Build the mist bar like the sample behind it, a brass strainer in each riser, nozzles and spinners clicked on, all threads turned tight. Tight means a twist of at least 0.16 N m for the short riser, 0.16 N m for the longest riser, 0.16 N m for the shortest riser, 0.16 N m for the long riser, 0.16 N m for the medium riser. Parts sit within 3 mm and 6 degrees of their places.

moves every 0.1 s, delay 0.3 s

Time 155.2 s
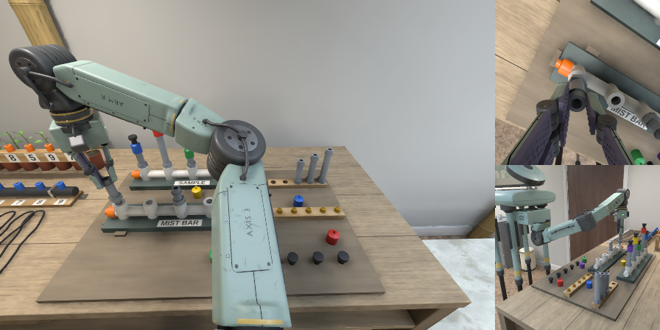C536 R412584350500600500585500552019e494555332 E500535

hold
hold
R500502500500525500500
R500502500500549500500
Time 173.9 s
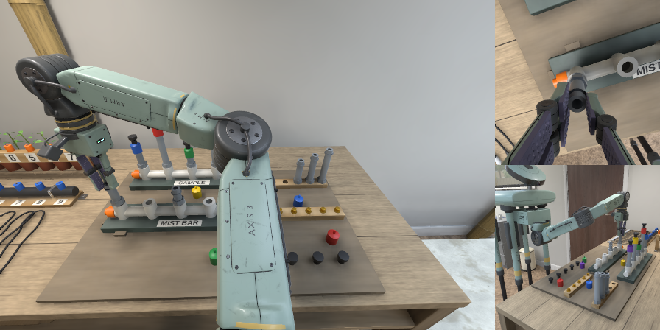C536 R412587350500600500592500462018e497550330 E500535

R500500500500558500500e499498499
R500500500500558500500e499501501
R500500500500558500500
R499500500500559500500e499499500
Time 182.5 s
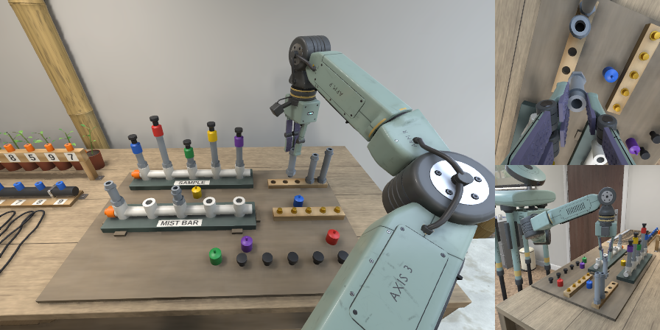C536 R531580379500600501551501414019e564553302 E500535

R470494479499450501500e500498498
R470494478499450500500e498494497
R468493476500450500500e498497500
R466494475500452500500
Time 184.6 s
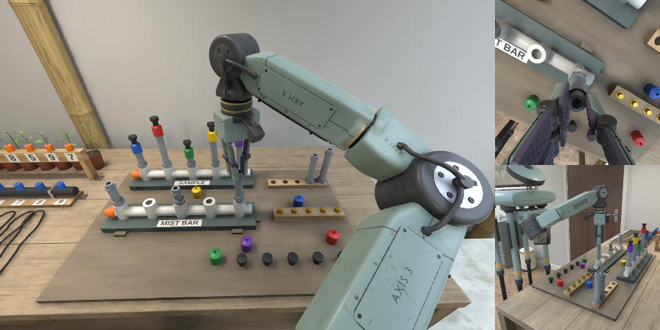C536 R494580352500600500585500553019e562554304 E500535

hold
R500502500500525500500
R500502499500550500500e501478485
R500502499500562500500
R500502499500563499500
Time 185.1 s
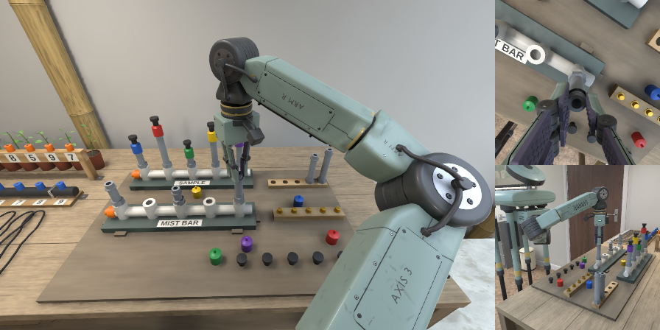C536 R494581352500600500585500553019e563555304 E500535

R500502499500564499500e497483490
R500502499500563500500e499494496
R499502500500563500500e500498498
R499502500500563500500e500499500
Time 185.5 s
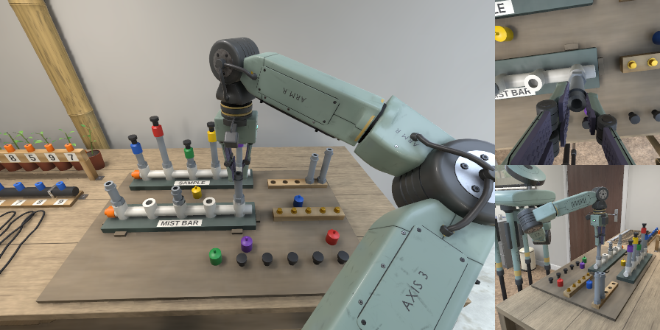C536 R494581352500600500598500478019e562545298 E500535

R499502500500563500500e501502501
R500502500500564501500e501501500
R500502500500562501500e501500498
R499502500500563500500e501502500
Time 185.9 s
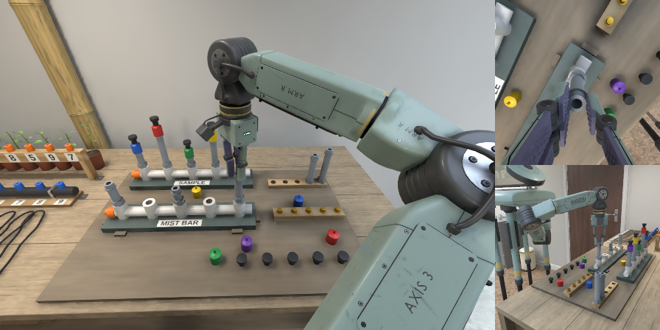C536 R494581352501600500545500411019e562543297 E500535

R499502500500563500500e500502501
R500502500500562500500e500499499
R500502500500562500500e501501500
R500502500500564500500e501502501
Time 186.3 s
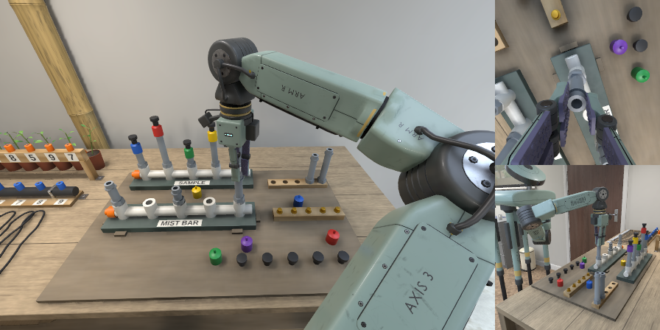C536 R494581352500600500457500410019e562543297 E500535

R500502500500563500500e501500499
R500502500500562500500e500500500
R500502500500564500500e501502501
R500502500500564500500e501501500
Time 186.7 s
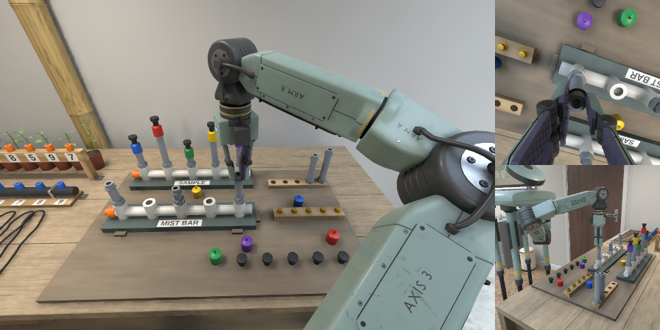C536 R494581352500600500403500476019e562543297 E500535

R500502500500562500500e500499499
R500502500500558500510e501503501
R500502500500539500500e502506503
hold
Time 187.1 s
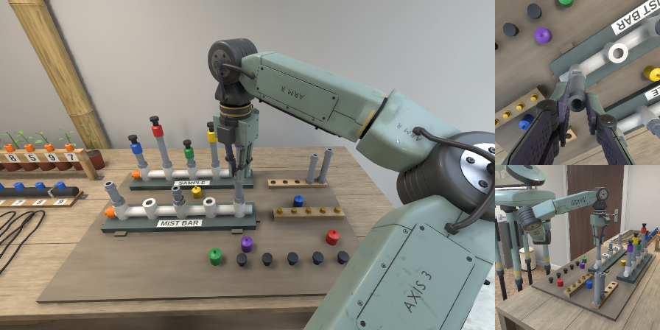C536 R494581352500600500420500560019e562543297 E500535

hold
R500500500500496500500
R500499500500475500500
R500498500500453500500
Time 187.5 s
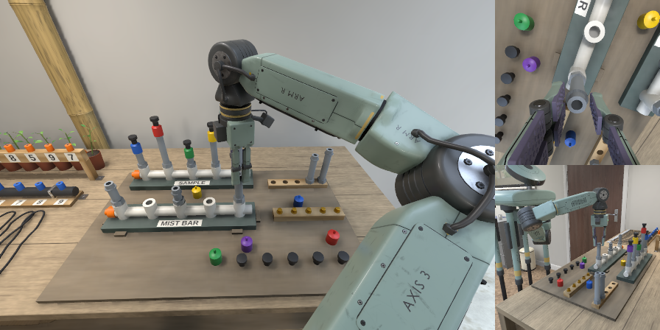C536 R494582352500600500464500593029e562545298 E500535

R500499500500441500500
R500500500500439500500e500514509
R500501499500439500500e500502501
R500500499500438499500e500501501
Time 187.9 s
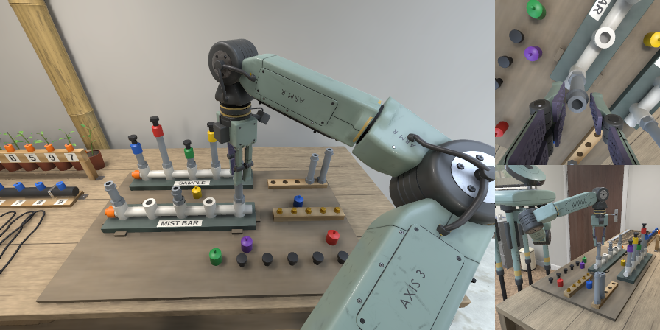C536 R494581352500600500427500568029e563551302 E500535

R500500499500438499500e500500500
R499500500500438500500e500498499
R500500500500437500500e500501500
R500500500500437500500e500500500
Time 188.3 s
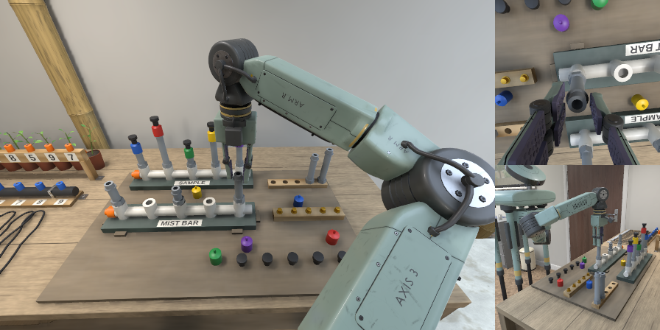C536 R494581352500600500400500498029e563552303 E500535

R500500500499438500500e500499499
R501500500499437500500e500500500
R501500500500439500500e500499499
R500500500500439500500e501501500
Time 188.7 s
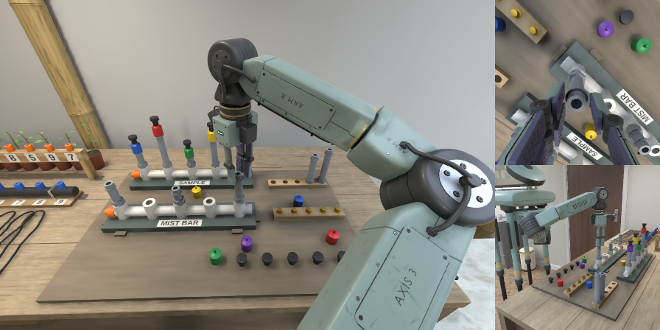C536 R494581352500600500438500421029e563552303 E500535

R500500500500438500500e500501501
R500500500500437500500e500498499
R501500500500438500500e500501500
R500500500500438500500e500502501
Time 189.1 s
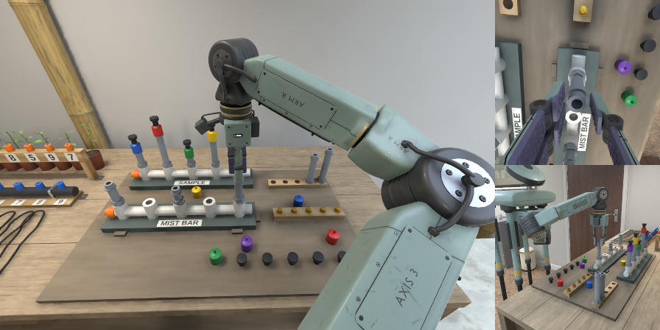C536 R494581352500600500522500403029e563552302 E500535

R500500501500439500500e500498499
R500500501500439500500e500498499
R500500500500438500500e500500500
R500500500500443500486
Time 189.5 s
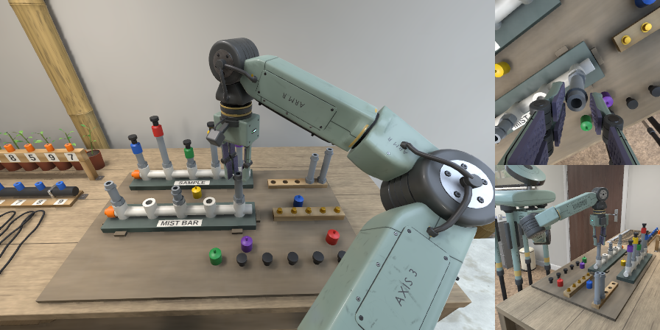C536 R494581352500600500590500457029e563552303 E500535

R500500500500462499500e499508506
hold
hold
hold
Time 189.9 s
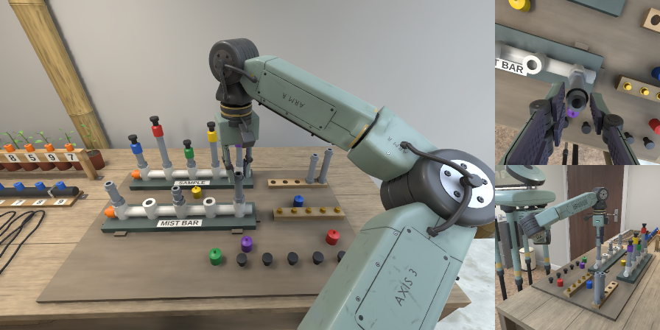C536 R494581352500600500588500547027e563554304 E500535

hold
hold
hold
hold
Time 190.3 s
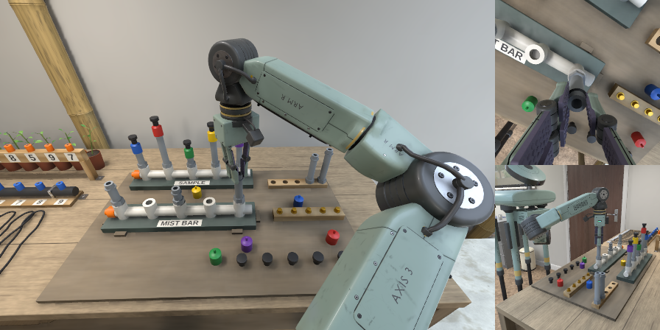C536 R494581352500600500585500552019e563554304 E500535

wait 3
R500500499500524500500
R500500499500549501500
R500500499500561500500e499473482
R499500499500562500500
R499500499500562500500e498483489
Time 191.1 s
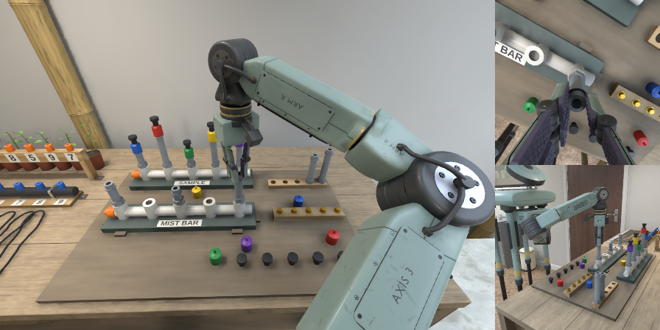C536 R494581352500600500591500542019e563553303 E500535

R499500499500563500500e500495497
R500500499500562500500e500498499
R500500499500561500500e500499499
R499500499500562500500e500502501
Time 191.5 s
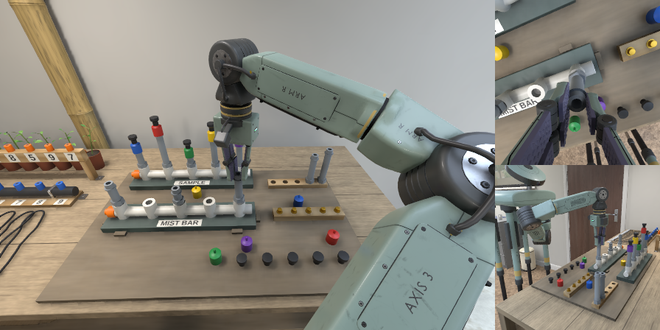C536 R494581352500600500590500456019e562543297 E500535

R499500499500563500500e499500501
R500500499500562500500e500499499
R500500499500562500500e500501501
R500500499500562500500e500501501
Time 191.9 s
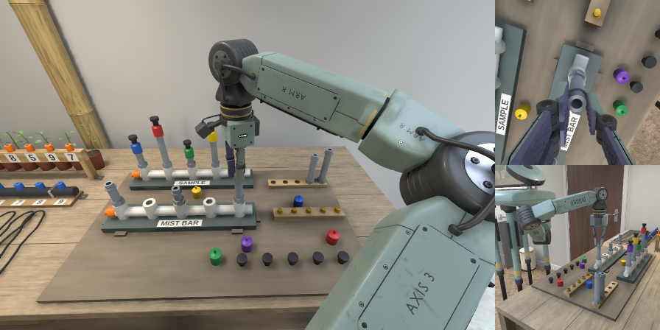C536 R494581352500600500522500403019e562543297 E500535

R500500500500562500500e500502502
R500500500500563500500e499501502
R500500500500562500500e500504503
R500500499500562500500e500502502
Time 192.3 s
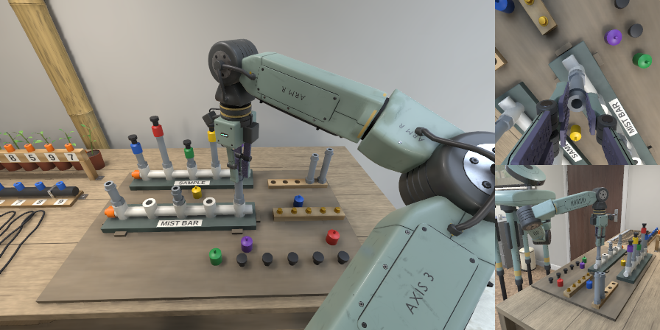C536 R494581352500600500439500421019e562543297 E500535

R500500499500562500500e499498499
R500500499500562500500e499499500
R500500500500561500500e500502501
R500500500500562500500e500499500
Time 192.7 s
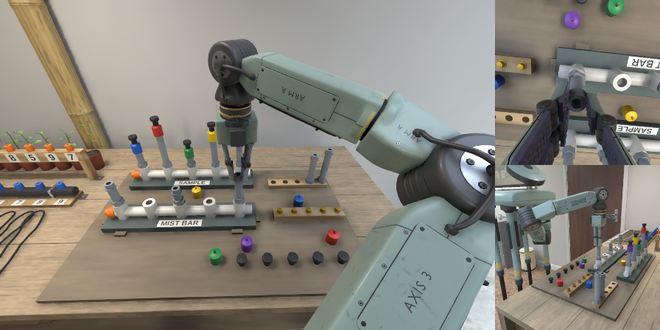C536 R494581352500600500400500498019e562544297 E500535

R500500500500559500510e500501501
R500500500500538500500
R500500500500514500500
R500499500
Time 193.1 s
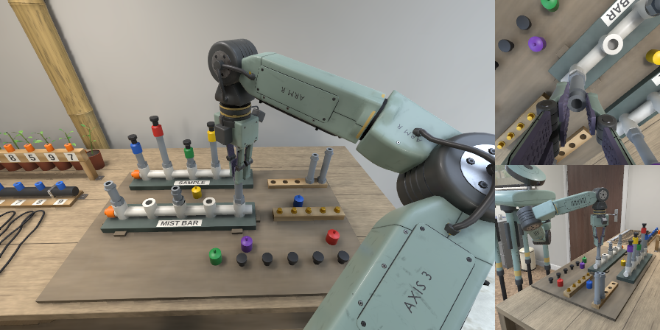C536 R494581352500600500435500576019e562544297 E500535

R500500500500496500500
R500500500500475500500e502514509
R500500500500453500500
R499500500500441500500
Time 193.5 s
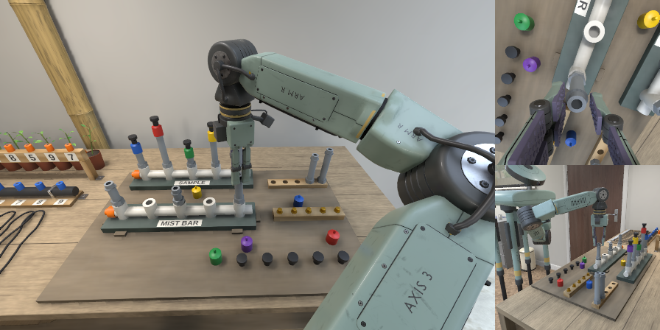C536 R494581352500600500464500593029e562543297 E500535

R499500500500439500500e500512508
R500500499500439500500e500504503
R500500499500439499500e500502501
R500500500500438499500e500500500
